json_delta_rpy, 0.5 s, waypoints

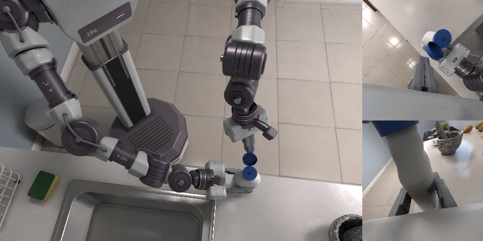R 740 74 100, 59 76 -26, 79 -61 0, 45. L 684 106 203, 41 -8 -91, -20 -98 0, 0. Camera 802 -168 957, -39 21 -90, 61 79 -7

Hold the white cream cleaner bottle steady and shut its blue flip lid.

{"right": {"position": {"x": -0.1, "y": 0.3, "z": 1.4}, "rotation": {"roll": 0.1, "pitch": -0.1, "yaw": 0.1}, "grip": 0.38}, "left": {"position": {"x": 26.2, "y": -22.9, "z": 20.1}, "rotation": {"roll": 0.1, "pitch": 0.0, "yaw": 0.0}}}
